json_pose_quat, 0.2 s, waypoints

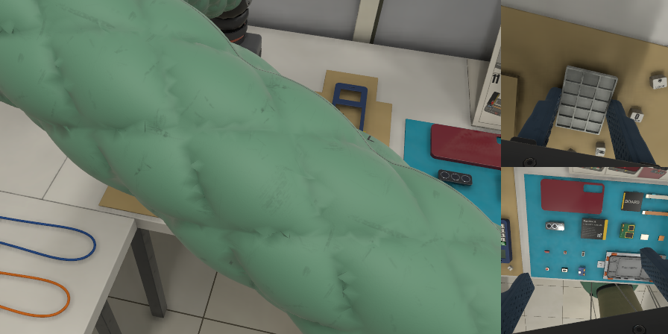R 593 81 1110, 0 0 -100, 0 -100 0, 110. L 795 521 826, 0 0 -100, -30 -95 0, 48. Base. Camera 98 547 1458, 64 -7 -77, -8 -100 2
{"right": {"position": [0.593, 0.081, 1.110], "rotation": [0.001, 1.000, 0.000, -0.001], "gripper": 0.110}, "left": {"position": [0.795, 0.521, 0.826], "rotation": [0.000, 0.989, -0.151, 0.000], "gripper": 0.048}, "base": [0.000, 0.000, 0.000]}

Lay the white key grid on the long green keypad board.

{"right": {"position": [0.593, 0.082, 1.110], "rotation": [0.001, 1.000, 0.000, 0.000]}, "left": {"gripper": 0.044}}
